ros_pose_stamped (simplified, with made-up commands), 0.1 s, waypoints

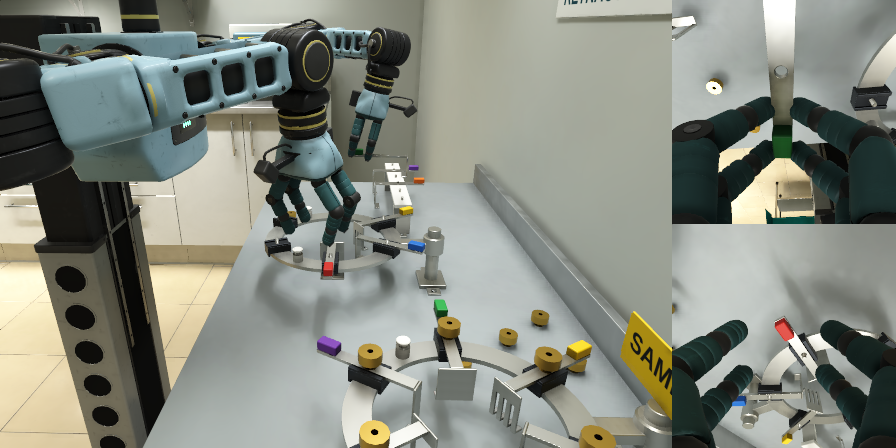R 363 -261 198, 8 13 -99, -86 52 0, 49, tips 19 -32 131, 19 33 131, -19 32 131, -19 -32 131. L 434 147 197, -24 2 -97, -12 -99 0, 7, tips 19 10 130, 19 -13 131, -19 -12 131, -19 11 130. Base. Camera 408 -861 452, -3 92 -39, 100 3 0
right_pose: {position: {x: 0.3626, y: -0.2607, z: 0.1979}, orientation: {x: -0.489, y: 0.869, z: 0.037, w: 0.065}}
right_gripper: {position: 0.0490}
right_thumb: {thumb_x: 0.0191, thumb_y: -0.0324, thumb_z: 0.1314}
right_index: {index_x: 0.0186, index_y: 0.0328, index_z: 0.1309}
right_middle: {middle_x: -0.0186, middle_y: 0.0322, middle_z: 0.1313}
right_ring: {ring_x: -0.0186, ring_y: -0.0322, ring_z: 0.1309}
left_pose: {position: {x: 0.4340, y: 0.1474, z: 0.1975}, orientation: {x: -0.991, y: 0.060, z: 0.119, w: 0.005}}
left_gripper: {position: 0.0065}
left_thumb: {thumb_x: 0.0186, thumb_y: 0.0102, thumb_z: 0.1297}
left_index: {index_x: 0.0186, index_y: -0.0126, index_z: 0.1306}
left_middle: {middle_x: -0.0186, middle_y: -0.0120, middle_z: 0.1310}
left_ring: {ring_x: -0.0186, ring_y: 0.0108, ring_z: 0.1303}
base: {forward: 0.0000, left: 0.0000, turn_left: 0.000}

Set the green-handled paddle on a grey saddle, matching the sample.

right_pose: {position: {x: 0.3625, y: -0.2610, z: 0.1979}, orientation: {x: -0.488, y: 0.869, z: 0.042, w: 0.062}}
right_thumb: {thumb_x: 0.0191, thumb_y: -0.0329, thumb_z: 0.1309}
right_index: {index_x: 0.0186, index_y: 0.0325, index_z: 0.1310}
right_middle: {middle_x: -0.0186, middle_y: 0.0318, middle_z: 0.1309}
right_ring: {ring_x: -0.0186, ring_y: -0.0325, ring_z: 0.1310}
left_pose: {position: {x: 0.4107, y: 0.1240, z: 0.2071}, orientation: {x: -0.899, y: 0.420, z: 0.109, w: 0.049}}
left_gripper: {position: 0.0000}
left_thumb: {thumb_x: 0.0186, thumb_y: -0.0204, thumb_z: 0.1091}
left_index: {index_x: 0.0186, index_y: 0.0315, index_z: 0.0913}
left_middle: {middle_x: -0.0186, middle_y: 0.0337, middle_z: 0.0899}
left_ring: {ring_x: -0.0186, ring_y: -0.0335, ring_z: 0.0901}
base: {forward: 0.0000, left: -0.0001, turn_left: 0.000}
